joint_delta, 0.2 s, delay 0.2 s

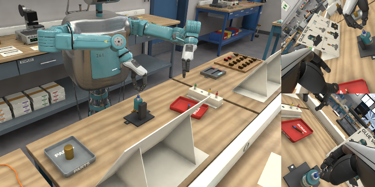R joints 110 29 -98 99 72 -61 52, 553 -53 164, 0 0 -100, 90 43 0, 4, tips 15 35 124, 24 53 126, 6 54 125. L joints 88 35 -57 78 80 -79 -7, 610 175 209, 0 0 -100, -71 71 0, 20, tips 15 -22 124, 15 -72 126, 7 -43 74. Torso joints 299. Base. Camera 1331 -608 660, -71 52 -48, 57 82 3

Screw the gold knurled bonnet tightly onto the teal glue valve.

R486500495502482508507496t501504499i499498499m500498499 L500500500501499500501501t500500500i500500500m500500500 B500500500
